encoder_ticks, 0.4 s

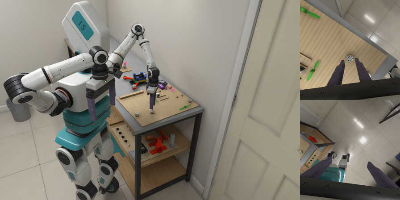R joints 155 42 -113 106 -39 102 -121, 318 -194 403, 0 0 -100, 0 -100 0, 128. L joints -8 126 -21 134 -80 45 46, 281 388 74, 0 0 -100, 18 -98 0, 38. Torso joints 396. Base. Camera 881 -875 1020, -37 75 -54, 89 46 3
3816,2531,764,3256,1599,3203,673,128,1952,3479,1813,3570,1142,2563,2570,38,396,0,0,2048

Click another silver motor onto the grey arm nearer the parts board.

3816,2531,764,3255,1599,3204,673,128,1947,3477,1819,3569,1139,2562,2573,38,396,0,0,2048
